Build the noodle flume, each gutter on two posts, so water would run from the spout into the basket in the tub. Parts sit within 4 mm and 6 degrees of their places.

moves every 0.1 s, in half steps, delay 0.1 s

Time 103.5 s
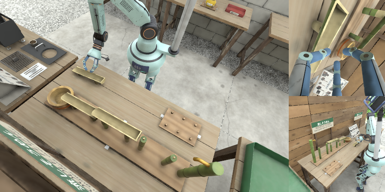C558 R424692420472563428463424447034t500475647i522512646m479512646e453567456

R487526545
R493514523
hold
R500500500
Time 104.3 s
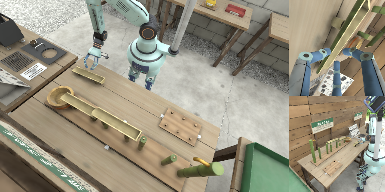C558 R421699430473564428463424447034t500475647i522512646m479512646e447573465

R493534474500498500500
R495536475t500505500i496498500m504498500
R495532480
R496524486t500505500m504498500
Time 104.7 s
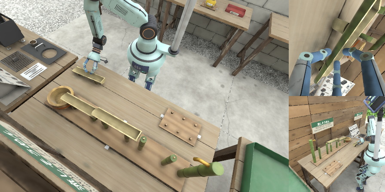C558 R420706425474564428463424446030t500477647i520512646m480512646e443579460

R497514490t500505500i496498500m504498500
Rt500505500i496498500m504498500
Rt500505500i496498500m504497500
R501500502t500505500i496498500m504497500
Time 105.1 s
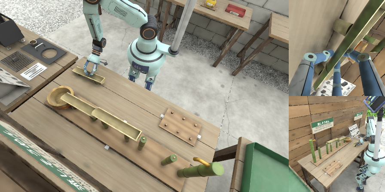C558 R419708423473564428463424446019t500483647i516509646m485509646e441582459

Rt500500499i496498500m504497500
Rt500499500i496498500m504498500
Ri496497500m504498500
Ri496497500m504498500
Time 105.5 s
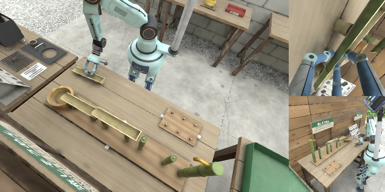C558 R419708423473564428463424446012t500484647i511507646m489506647e441582459

Ri496497500m504497500
Ri496498500m505497500
Ri495498500
Rt500505498i495497497m505497497
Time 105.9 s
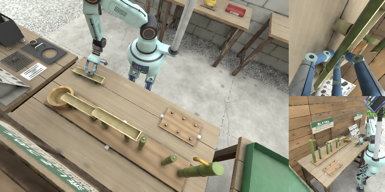C558 R419708423473564428463424446006t500484647i508504647m493504647e441582459

Rt500513494i485492489m515491489
Rt500520489i477487481m524486480
Rt500522487i475486478m526485477
Ri475486479m526485478
hold
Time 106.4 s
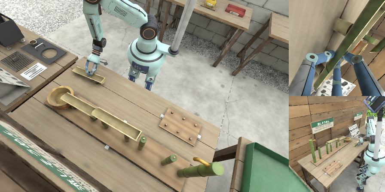C558 R419708423473564428463424446001t500487646i505503645m495503646e441582459

hold
R501478497
R499452491501500502500
R502430473502498511500
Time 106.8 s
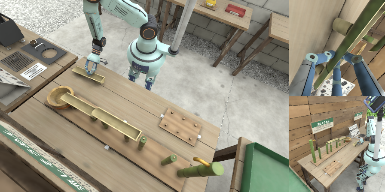C558 R419705423473564428463424446001t500487646i505503645m495503646e442580459

R506418455501496518500
R504414444502496522500
R503414440503496524500
R505414439500496523500
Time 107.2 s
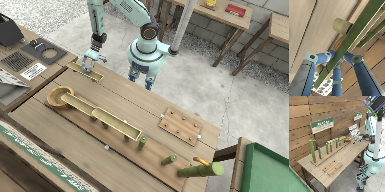C558 R420690415467562428473421444001t500487646i505503645m495503646e455566452

R505412439498496524500
R505412439498494527500
R505414439495494526500
R505414439494496525500
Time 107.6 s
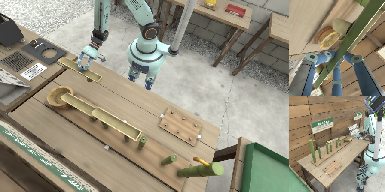C558 R420671401459555427491418444001t500487646i505503645m495503646e473553446

R503414440492498526500
R505414439492496526500
R505416439491496524500
R507414438488498523500
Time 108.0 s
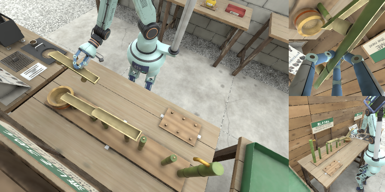C558 R422649386451541423510415448001t500487646i505503645m495503646e488546444

R511418437489498521500
R523426433488498519500
R534434428489500516500
R544446425490500511500
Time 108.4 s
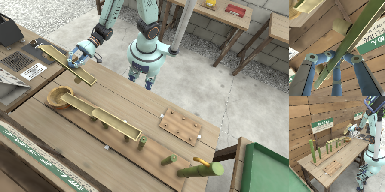C558 R425632372446527420523414456001t500487646i505503645m495503646e499542445

R557458424491500508500
R570476426493500504500
R576490429496500498500
R581504433500500496500
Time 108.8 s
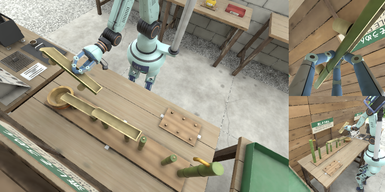C558 R439624355444520419527412460001t500487646i505503645m495503646e506541445

R585512435501498495500
R585516440502498492500
R585516440504500491500
R587516439504500491500
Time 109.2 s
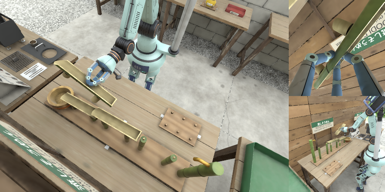C558 R457627341445524420522412459001t500487646i505503645m495503646e510542441

R587516439504500488500
R585516440504500488500
R585516440504500488500
R585518440505502485500
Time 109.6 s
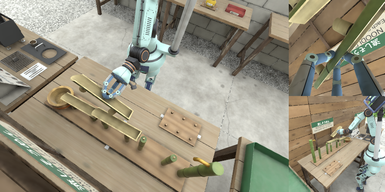C558 R476630328447531421515412455001t500487646i505503645m495503646e513544434

R585516440504502484500
R587516439506504483500
R585516440506504483500
R585516440504504479500
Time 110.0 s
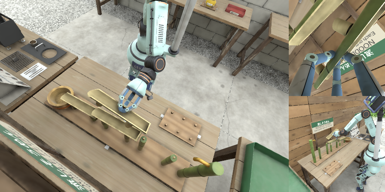C558 R495634315449541425502413451001t500487646i505503645m495503646e519547425

R585516440503504477500
R587516439504504476500
R584516438504504476500
R584514438502504473500
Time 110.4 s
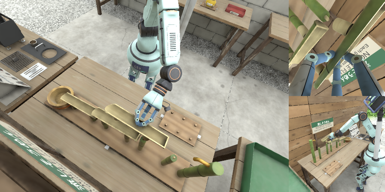C558 R512638304453550428488415448001t500487646i505503645m495503646e525553416

R585514440501502471500
R583514441501502471500
R577514445502502473500
R561512454502500476500
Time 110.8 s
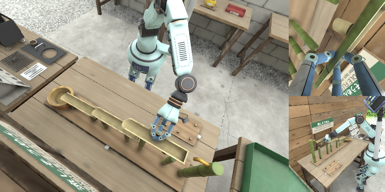C558 R533642289463562431467422447001t500487646i505503645m495503646e531561406

R542508468500500484500
R521504485499500491500
hold
hold
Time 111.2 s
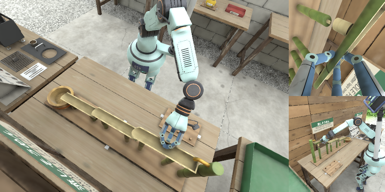C558 R541644283470566431459426446001t500487646i505503645m495503646e535567401

hold
hold
hold
R502502503497500502500
R501506506495500503500
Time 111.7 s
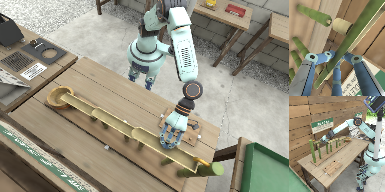C558 R541644283470566431459426446001t500487646i505503645m495503646e535566401

R502508508495500503500
R502510508495500503500
R502510508493500504500
R502512508495502503500
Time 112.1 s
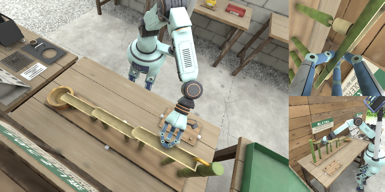C558 R541646285469563429461423449001t500487646i505503645m495503646e535566402

R503516505497502502500
R502520503
R499524503
R498522501
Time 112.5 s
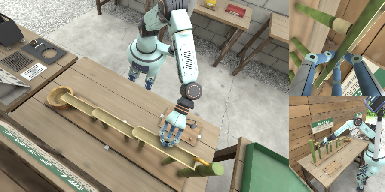C558 R542649286467560427462421452001t500487646i505503645m495503646e536567401

R500514500
hold
hold
hold
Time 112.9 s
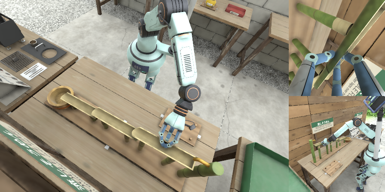C558 R542652286467560427462421452001t500487646i505503645m495503646e536568400

Ri476486480m525485479
Rt500514492i484491487m517490486
Rt500501498i501501497m499500496
Rt500491501i513508501m487508501
Rt500490501i515509502m484509501
Rt500491501m488507502
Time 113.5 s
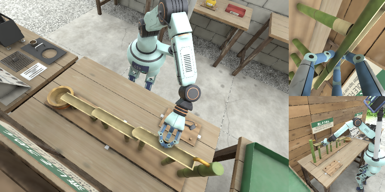C558 R542652286467560427462421452007t500484645i508505644m492505644e536568400

Rt500497500i506503501
hold
hold
hold
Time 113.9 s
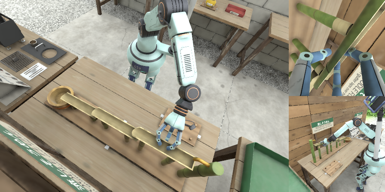C558 R542652286467560427462421452030t500476646i520512646m480512646e536568400

hold
hold
hold
hold
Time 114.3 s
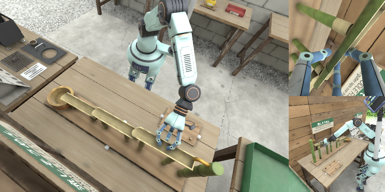C558 R542652286467560427462421452030t500477646i520511646m480512646e536568400

R503480512
R508458525
R518448543
R522450557t500493500i506503500m494503500
